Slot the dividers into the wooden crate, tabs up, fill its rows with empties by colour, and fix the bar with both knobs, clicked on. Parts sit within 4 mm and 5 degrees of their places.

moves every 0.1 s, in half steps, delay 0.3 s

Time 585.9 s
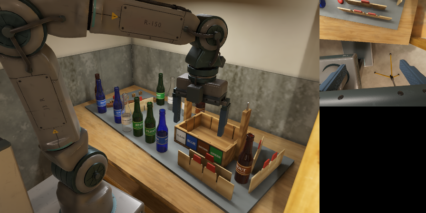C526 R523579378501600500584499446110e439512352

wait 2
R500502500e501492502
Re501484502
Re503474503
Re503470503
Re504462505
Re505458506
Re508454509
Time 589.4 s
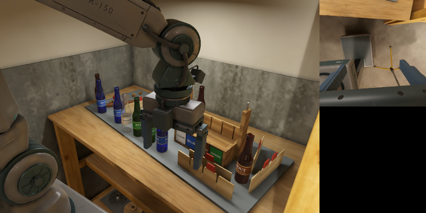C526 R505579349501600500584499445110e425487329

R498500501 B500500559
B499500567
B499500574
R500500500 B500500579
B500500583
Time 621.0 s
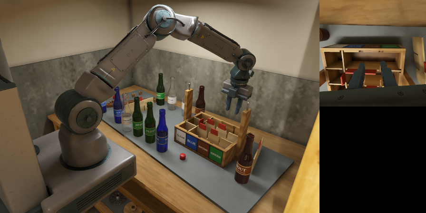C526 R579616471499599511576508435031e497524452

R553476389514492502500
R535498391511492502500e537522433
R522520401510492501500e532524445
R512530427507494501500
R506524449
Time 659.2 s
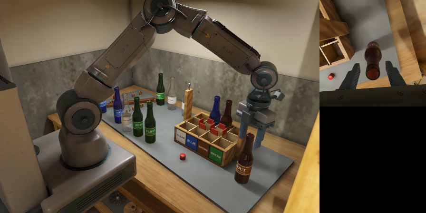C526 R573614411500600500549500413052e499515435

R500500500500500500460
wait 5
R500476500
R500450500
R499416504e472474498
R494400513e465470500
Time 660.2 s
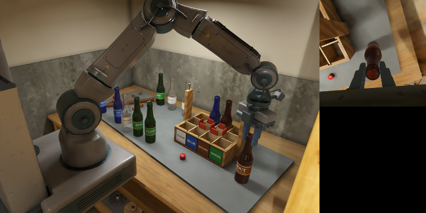C526 R573614411500600500549500413027e499515435

R483404539e452466508
R470422568e445466515
R463442596e442470525
R463452612e443476529
R466462620e451486533
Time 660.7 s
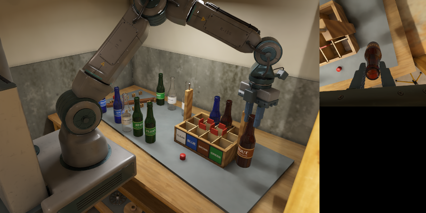C526 R571593416500600500549500413027e488507436

R472470623
R480488617500500500500
R488502608
R492512582
R497512557
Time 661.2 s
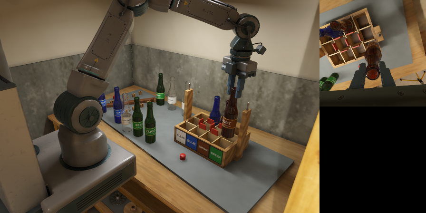C526 R563583442500600500549500413027e478504442

R498508526
R500502508
hold
hold
R499514499
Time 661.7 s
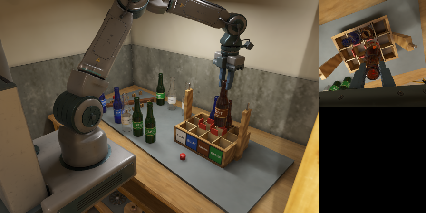C526 R561585461501600500549500413027e476506449

R499528499503500500500
R500544500
R500552500
R500564500
R500570500e516522520
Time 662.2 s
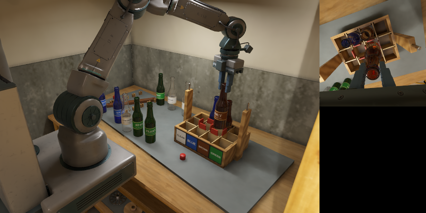C526 R561588461501600501549501413027e477507449

R500570500
R500562500
R499546499
R500530497
R500514500
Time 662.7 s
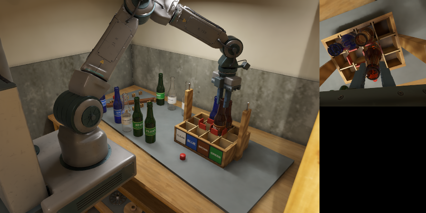C526 R561605461500600501549501413027e480511453

hold
hold
R500502500500500500511
hold
hold
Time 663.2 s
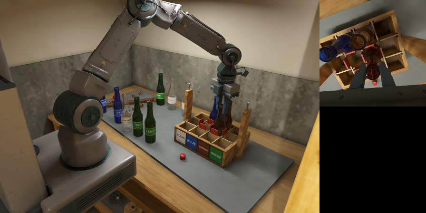C526 R561611461501600501549501413027e482513454

hold
hold
hold
hold
hold
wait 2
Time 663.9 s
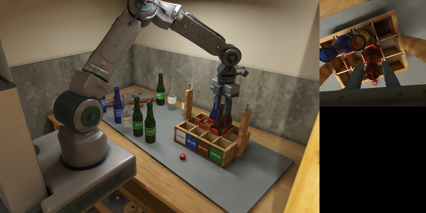C526 R561611461501600501549501413038e482513454

R500476500
R497448500
R485418502
R463410504500500500503
R431430510e428452478
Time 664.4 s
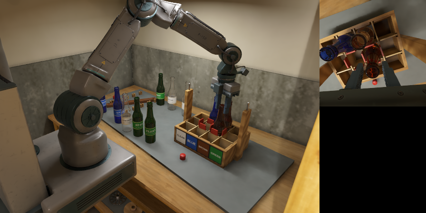C526 R561606461501600501549501413038e481511453

R400462514499500501505
R379492520
R369508521499500501506
R365516520
R365518520
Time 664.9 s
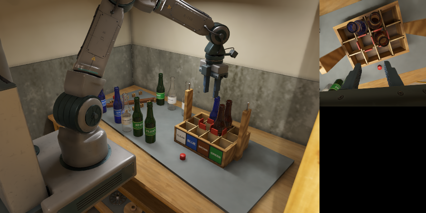C526 R546592463501600501549500413046e467502448

R365518520499500501500
R368516520
R373514520499500501500
R386514518
R411510514
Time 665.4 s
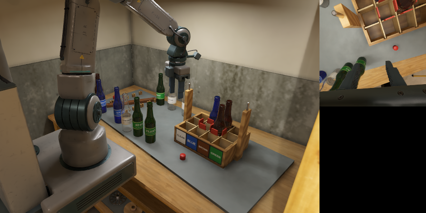C526 R511596469501600501549500413052e447491433

R440506510
R469504504
hold
hold
hold
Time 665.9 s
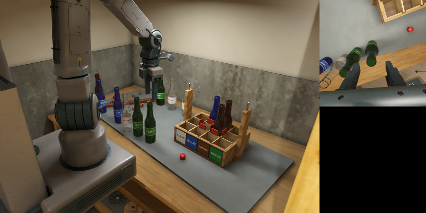C526 R488599472501600500549500413052e442487418

hold
R501526501
R501552501
R501566501e492516577
R501560501e493516570
R500542500e498512547
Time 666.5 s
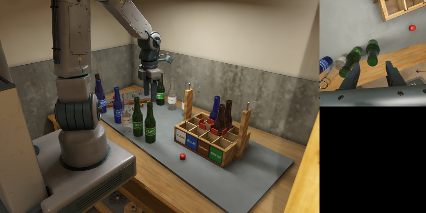C526 R488602472500600500549500413052e442488420

R500522500500500500500
R500508500
hold
hold
R500498500500500500460
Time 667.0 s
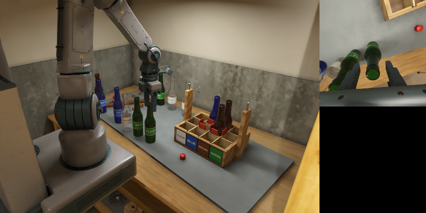C526 R488613472500600500549500413052e441491434

R500498500500500500460
R500500500500500500460
hold
hold
hold
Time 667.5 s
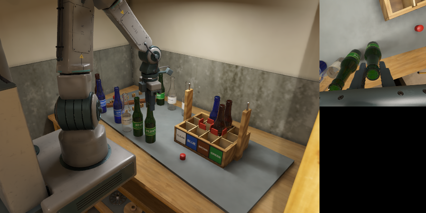C526 R488613472500600500549500413026e441491434

R500476500
R503450500
R514424494
R530414484
R561422475
R590440463
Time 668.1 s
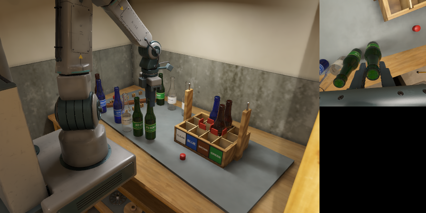C526 R488607472500600500549500413026e441489430

R603458459
R606466458
R604472457
R606474456
R610476454
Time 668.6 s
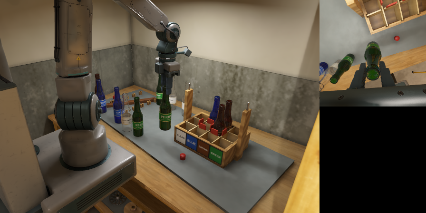C526 R507591465500600500549500413026e444488421

R614474452e554528560
R617474452e565532557
R618474457500500497500e576536548
R614476464e582538537
R608478474e583544530
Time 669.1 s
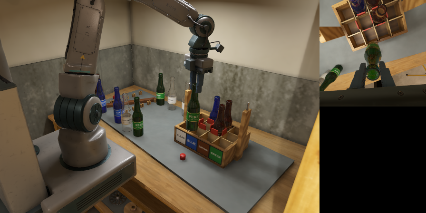C526 R535584453499600500549500413026e453492435

R599486493501500499500e581546528
R590494512
R578500530
R570502545
R563510550
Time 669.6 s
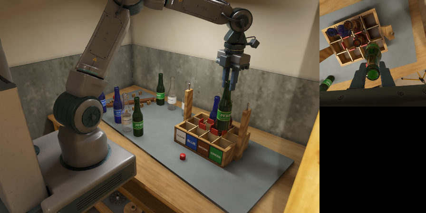C526 R563579447500600500549500413026e474503444

R556518548
R546522539
R532518530
R518510516
hold
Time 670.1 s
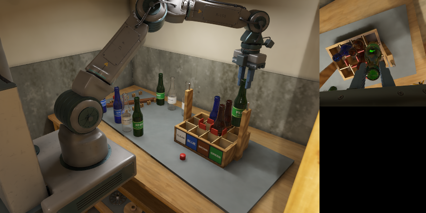C526 R580583459500600500549500413026e493518450

hold
hold
hold
R500498500
R500506500
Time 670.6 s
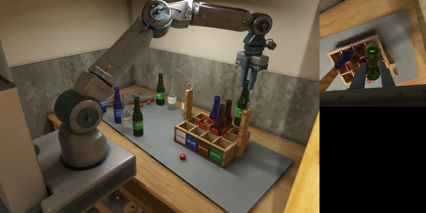C526 R583584461501600500549500413026e495521451

R497520500
R497536500
R499546501
R500558500e503516514
R500568500e502520518
R499572499
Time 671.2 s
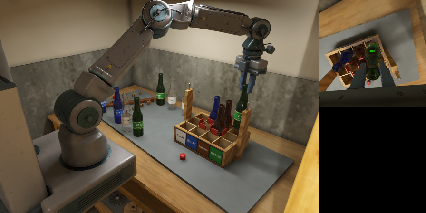C526 R582589461501600500549500413026e495521451

R500568500
R500556500
R500542500
R499524499
hold
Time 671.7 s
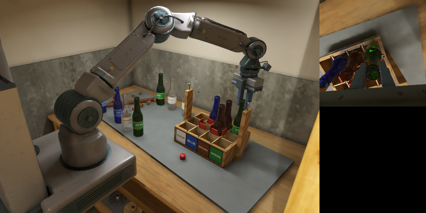C526 R582606461501600500549500413026e496526455

hold
R500502500
hold
R500500500500500500500
hold
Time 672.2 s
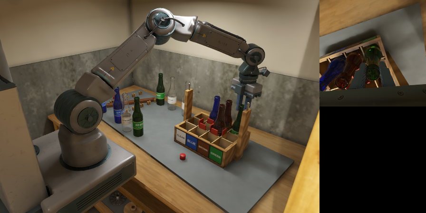C526 R582611461501600501549500413026e497527455

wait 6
R500500500500500500512
hold
hold
hold
hold
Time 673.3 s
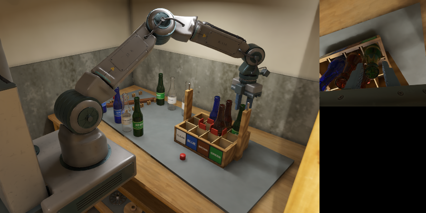C526 R582611461501600501549500413038e497528456

hold
hold
hold
R500476500
R499448501
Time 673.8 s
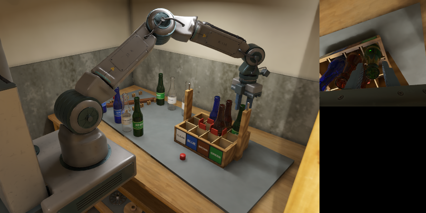C526 R582611461501600501549500413038e497528456

R491420513
R479412529
R463432558
R447462582499500501506
R435490603e447492543
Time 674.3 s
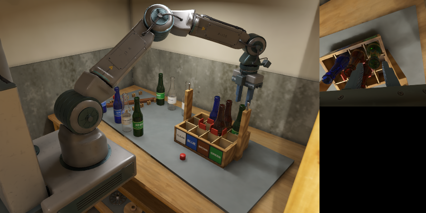C526 R581599462501600501549500413038e496524454

R430506612500500500505e446498548
R429514614500500500500e447504546
R429516614500500500503
R429514614
R427514615
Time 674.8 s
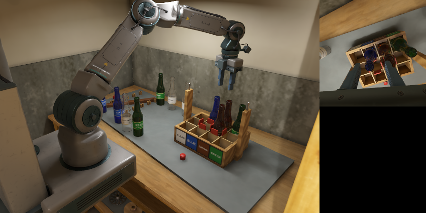C526 R566593485501600500549500413049e484520461

R429514614
R428514611499498501500
R433514606e469532542
R439512596
R454510574
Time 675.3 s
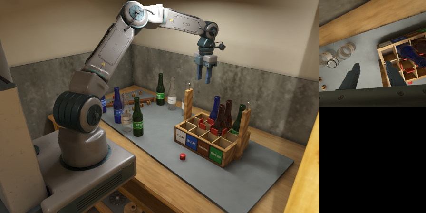C526 R546597517501600500550499413052e471524473

R468506550
R484502526
R495500509
hold
hold
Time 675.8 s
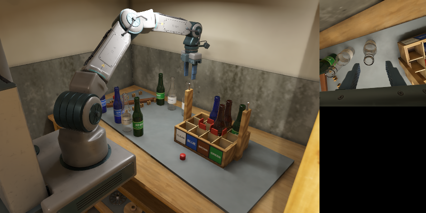C526 R536599534500600499550499413052e467530480

hold
R499528501
R497554506
R497568506
R500560503
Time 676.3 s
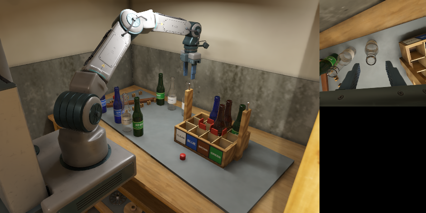C526 R535599534500600500550500413052e467530480

R500542500
R501522499
R500506500
hold
R500500500
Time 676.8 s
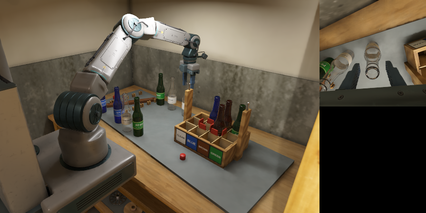C526 R535613535500600500550500413052e468534483

R500500500500500500460
R500500500500500500460
R500498500500500500460
R500500500500500500490
R501500499500500500490
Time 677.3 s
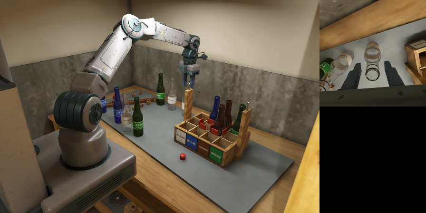C526 R535614535500600500550500413032e468535483

R501498499500500500490
hold
hold
hold
hold
hold
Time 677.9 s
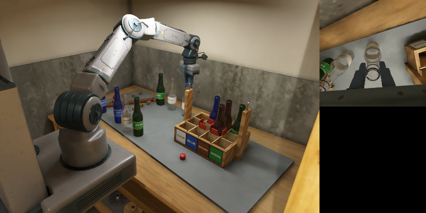C526 R535614535500600500550500413027e468535483

hold
hold
hold
R499498499
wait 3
R500474500
R501448496e494486492
R505420483
R511412464
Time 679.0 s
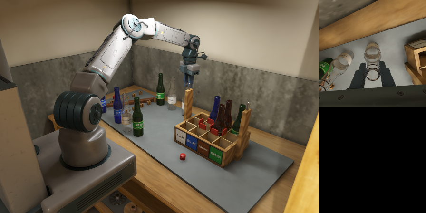C526 R535613535500600499550499413027e467534482

R525414434
R535430405
R542448386
R542460383501500499500e499448453
R540472385
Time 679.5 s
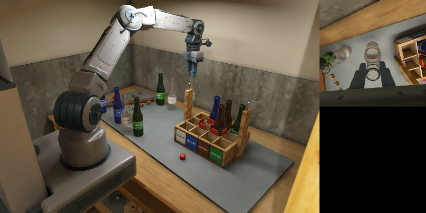C526 R539594526500600500550499413027e467526477

R536478395
R529484418
R520488445
R509494473
hold
